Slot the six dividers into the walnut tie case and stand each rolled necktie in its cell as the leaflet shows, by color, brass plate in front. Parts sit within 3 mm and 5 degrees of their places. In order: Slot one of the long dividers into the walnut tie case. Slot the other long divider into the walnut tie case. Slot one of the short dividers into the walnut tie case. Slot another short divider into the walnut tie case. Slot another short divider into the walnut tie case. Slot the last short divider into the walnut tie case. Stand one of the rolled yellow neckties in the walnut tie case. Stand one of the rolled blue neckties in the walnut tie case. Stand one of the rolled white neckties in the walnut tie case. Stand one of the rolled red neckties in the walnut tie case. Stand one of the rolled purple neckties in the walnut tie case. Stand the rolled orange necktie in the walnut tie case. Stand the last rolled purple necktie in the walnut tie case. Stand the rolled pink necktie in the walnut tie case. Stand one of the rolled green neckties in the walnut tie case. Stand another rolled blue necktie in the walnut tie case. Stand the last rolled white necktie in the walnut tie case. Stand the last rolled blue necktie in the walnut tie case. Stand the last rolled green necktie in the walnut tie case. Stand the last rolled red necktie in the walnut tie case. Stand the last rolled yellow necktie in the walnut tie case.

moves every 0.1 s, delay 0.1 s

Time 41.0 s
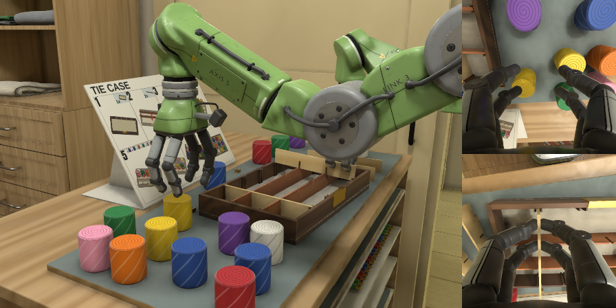C516 R567575495496600501442498419000t518494645i518507645m482507645r482493645e634531456 L484565436500600500441500419052t518534647i518466647m482466647r482534647e545529396

R500511500499500498500
R500511500499500498500
R500510500
R501508500
R501505499
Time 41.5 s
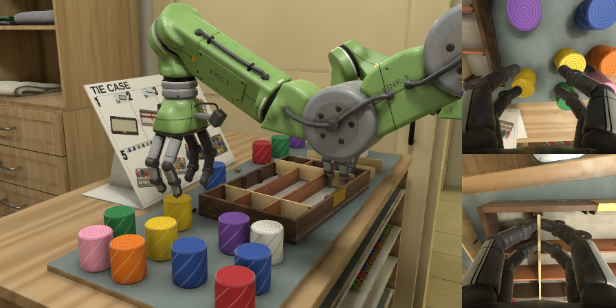C516 R567581495499600499442499419000t518494645i518507645m482507645r482493645e633532457 L484565436500600500441500419052t518534647i518466647m482466647r482534647e545529396

R501503499
hold
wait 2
Rt500514493i500479489m500480489r500520489
Rt500499500i500499500m500499500r500501500
Ri500501500m500501500r500499500
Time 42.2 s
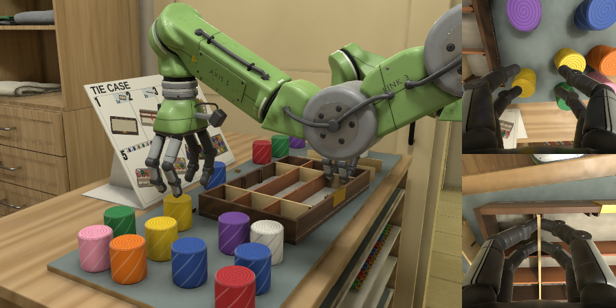C516 R567582495498600499442498419000t518494645i518507646m482507645r482493645e633533456 L484565436500600500441500419052t518534647i518466647m482466647r482534647e545529396

Rt500499500i500501500m500501500r500499500
Rt500499499i500501499m500501499r500499499
Rt500498500i500502500m500502500r500498500
Rt500494500i500506500m500506500r500495500
Rt500494501r500494501
Rt500496501m500504501r500496501
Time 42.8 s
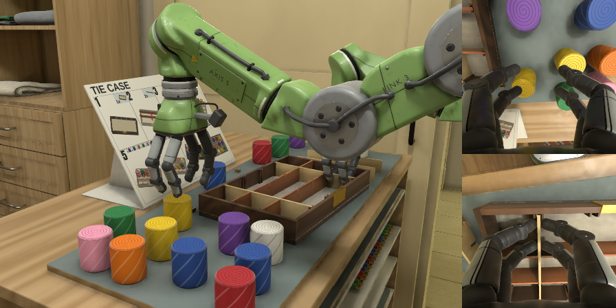C516 R567582495498600499442498419007t518489646i518511646m482511646r482489646e634533456 L484565436500600500441500419052t518534647i518466647m482466647r482534647e545529396

hold
hold
R501498500
Ri500500501
hold
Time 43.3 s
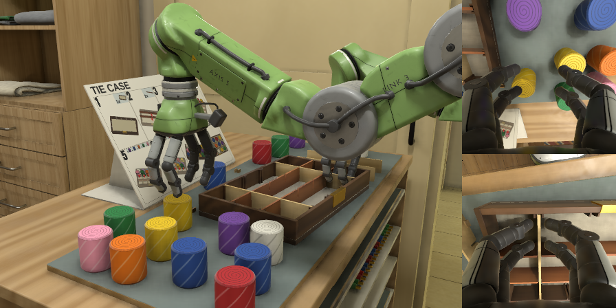C516 R567582495498600499442499419015t518485647i518515646m482515647r482485647e634533456 L484565436500600500441500419052t518534647i518466647m482466647r482534647e545529396

R501499499
hold
R500495499
R500489499
R502482502
R505477506
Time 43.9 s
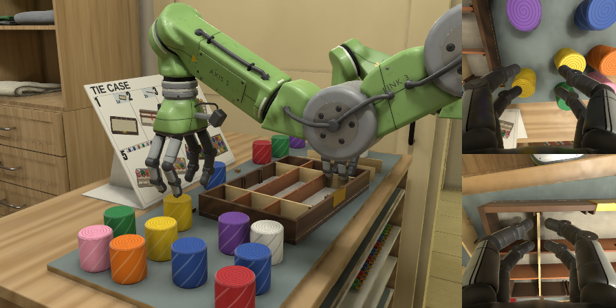C516 R567579495498600499442498419015t518485647i518515647m482515647r482485647e633532457 L484565436500600500441500419052t518534647i518466647m482466647r482534647e545529396

R510480515500498500500
R518489527500497499500
R526496537500496499500
R531499542500496499500
R533501540501496499500
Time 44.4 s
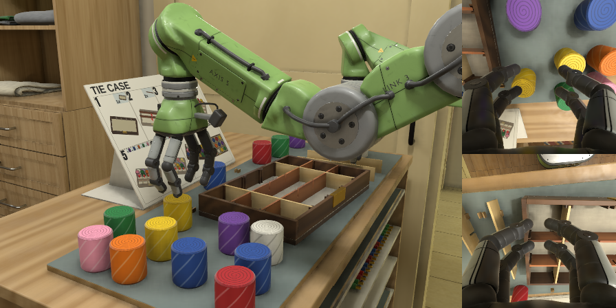C516 R575572508499600499446498416015t518485647i518515647m482515647r482485647e632528458 L484565436500600500441500419052t518534647i518466647m482466647r482534647e545529396

R532505534502496499500
R524509523
R514513512
R506512504501499499500
R502506501
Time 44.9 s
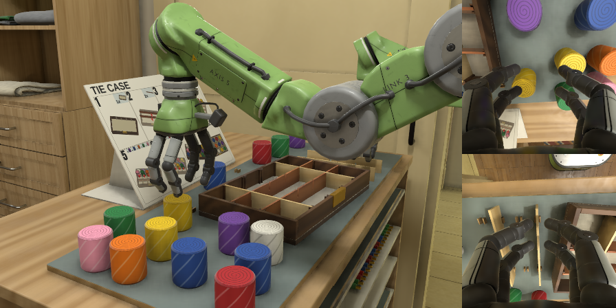C516 R587577521499600500449499414015t518485647i518515647m482515647r482485647e633528461 L484565436500600500441500419052t518534647i518466647m482466647r482534647e545529396

hold
hold
hold
R500503499
R500508500
R500514500
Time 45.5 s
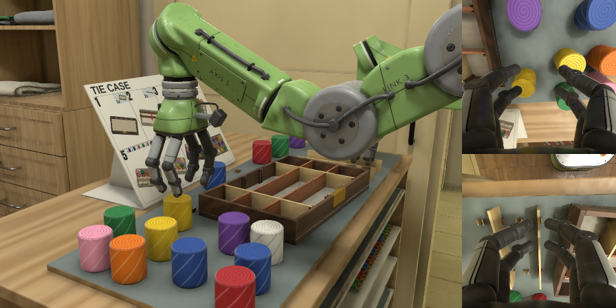C516 R587579522500600500450500413015t518485647i518515647m482515647r482485647e633529460 L484565436500600500441500419052t518534647i518466647m482466647r482534647e545529396

R500517500
R500514499
R501507499
R501502499500500501500
hold
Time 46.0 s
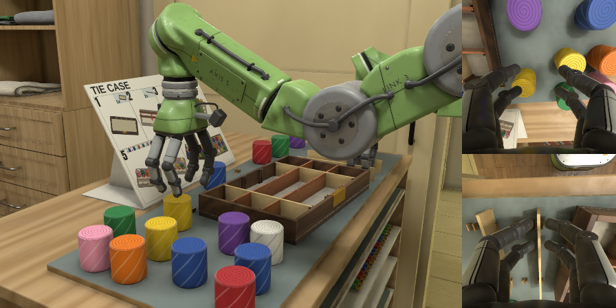C516 R587585522500600500450500413015t518485647i518515647m482515647r482485647e633532460 L484565436500600500441500419052t518534647i518466647m482466647r482534647e545529396

R501500499
hold
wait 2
Rt500505500i500494500m500495500r500505500
R501500499
R501501499t500505500i500494500m500495500r500505500
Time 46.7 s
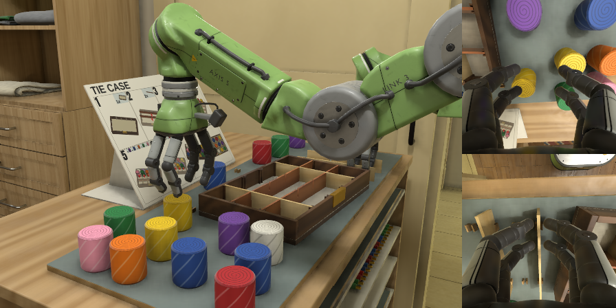C516 R587585522499600500450500413010t518487647i518513647m482513647r482487647e633532460 L484565436500600500441500419052t518534647i518466647m482466647r482534647e545529396

Rt500505500i500494500m500494500r500505500
R500501499t500505500i500494500m500495500r500505500
Rt500501500i500498499m500494500r500505500
Rt500506497i500489495m500491496r500509496
Rt500517490i500474484m500475485r500524485
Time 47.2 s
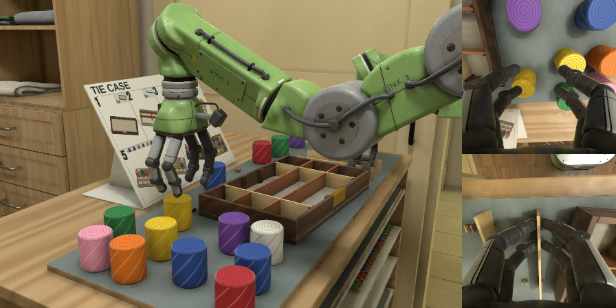C516 R587586522499600500450500413001t518491647i518508648m482508648r482491648e633532460 L484565436500600500441500419052t518534647i518466647m482466647r482534647e545529396

R501495500t500527483i500462473m500463473r500537473
R501487500t500528482i500460470m500462471r500539471
R501473499i500461471r500538472
R501462498
R498461497
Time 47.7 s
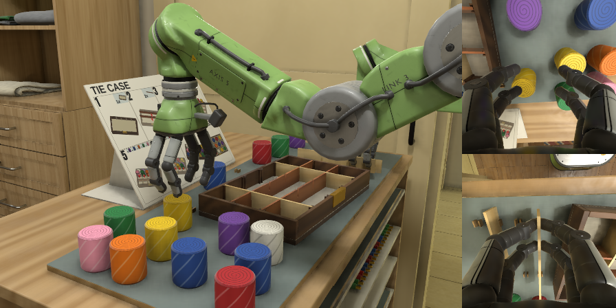C516 R587578522499600500450500413000t519493646i518507646m482506646r482493646e633531460 L484565436500600500441500419052t518534647i518466647m482466647r482534647e545529396

R494467494
R484480486500501499500
R474490478500503500500
R466497469499503500500
R463498463499503500500
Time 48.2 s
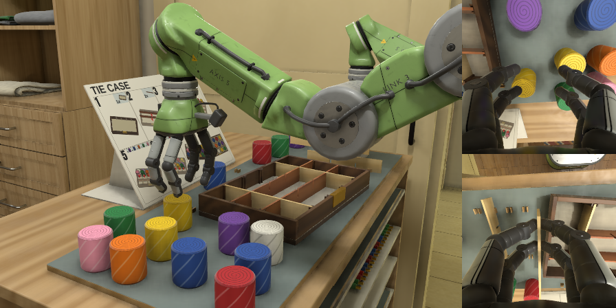C516 R579567515500600501448500415000t519494646i518507646m482506646r482493646e631525461 L484565436500600500441500419052t518534647i518466647m482466647r482534647e545529396

R465499457500503500500
R468499454500503501500
R473500452499503501500
R477500452499503501500e498499494
R483505459499503501500e499500494
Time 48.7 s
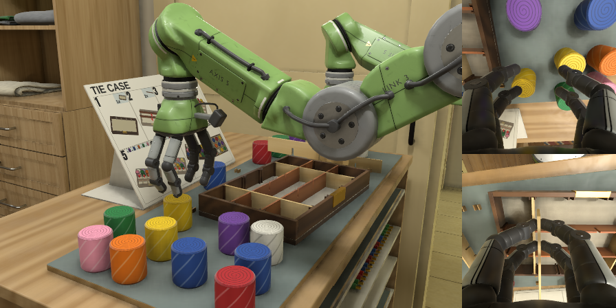C516 R562567492500600501443501418000t519494646i518507646m482506646r482493646e628527459 L484565436500600500441500419052t518534647i518466647m482466647r482534647e545529396

R488509469e500504496
R494512482
R498510492
R501506498
R501502500500501500500
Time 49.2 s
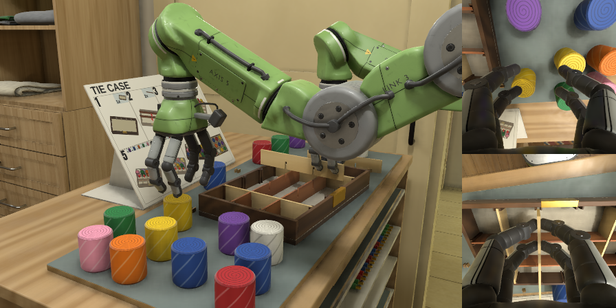C516 R557572480500600500442500419000t519494646i518507646m482506646r482493646e628529457 L484565436500600500441500419052t518534647i518466647m482466647r482534647e545529396

hold
hold
R501500500500499502500
R501502500500499503500
R501503500501499503500
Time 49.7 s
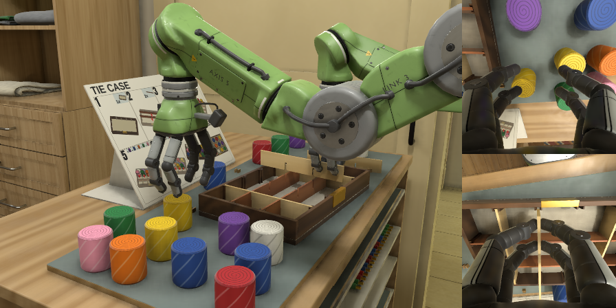C516 R557572481499600500442499419000t519494646i518507646m482506646r482493646e629530457 L484565436500600500441500419052t518534647i518466647m482466647r482534647e545529396

R500503500501499502500
R500504500
R501504500
R502503499
R502502499
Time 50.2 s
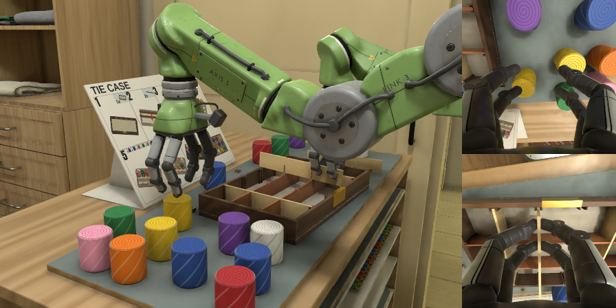C516 R557574481496600501442498418000t519494646i518507646m482506646r482493646e630532457 L484565436500600500441500419052t518534647i518466647m482466647r482534647e545529396

R502504499
R502506499
R501508500
R500509500499500499500
R500511500
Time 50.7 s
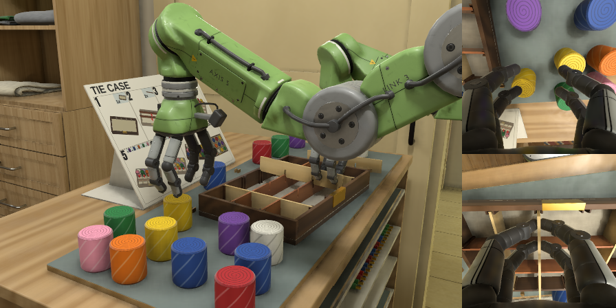C516 R557577481497600501442498418000t519494646i518507646m482506646r482493646e631533456 L484565436500600500441500419052t518534647i518466647m482466647r482534647e545529396

R500511500499500499500
R501510500
R501508500
R501505500500500500500
R501503499
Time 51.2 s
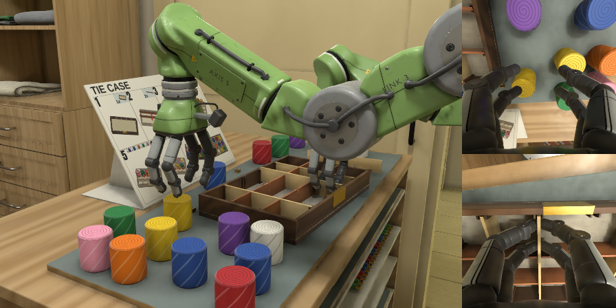C516 R557583481498600499442498418000t519494646i518507646m482506646r482493646e630535457 L484565436500600500441500419052t518534647i518466647m482466647r482534647e545529396

hold
hold
R501500500
hold
hold
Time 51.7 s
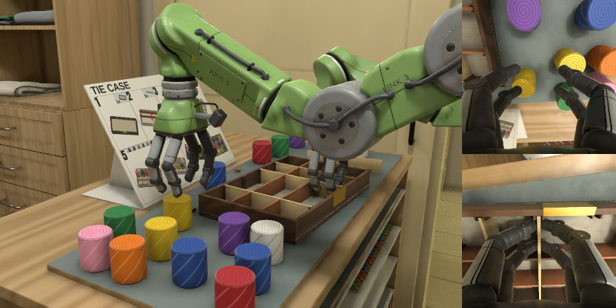C516 R557583481498600499442498418000t519494646i518507646m482506646r482493646e630535457 L484565436500600500441500419052t518534647i518466647m482466647r482534647e545529396

hold
Rt500514493i500478488m500479488r500521489
Rt500501500i500499500m500499500r500501500
R501499500t500499500i500501500m500501500r500499500
Rt500499500i500501500m500501500r500499500
Rt500498499i500501499m500501499r500499499
Rt500498499i500502499m500502499r500498499
Rt500493500i500507500m500507500r500494500
